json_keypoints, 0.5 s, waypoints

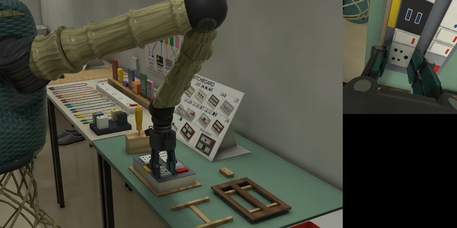R 491 -291 69, 0 0 -100, 97 -22 0, 44. Base. Camera -431 -1472 789, 60 73 -32, 77 -64 -2
{"arm": {"points": [490.6, -291.1, 188.9, 459.4, -284.2, 68.8, 521.8, -298.6, 68.9]}, "base": [0.0, 0.0, 0.000]}

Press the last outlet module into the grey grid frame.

{"arm": {"points": [489.5, -290.7, 188.5, 451.0, -282.0, 68.5, 528.0, -299.8, 68.5]}, "base": [-0.1, 0.0, -0.001]}
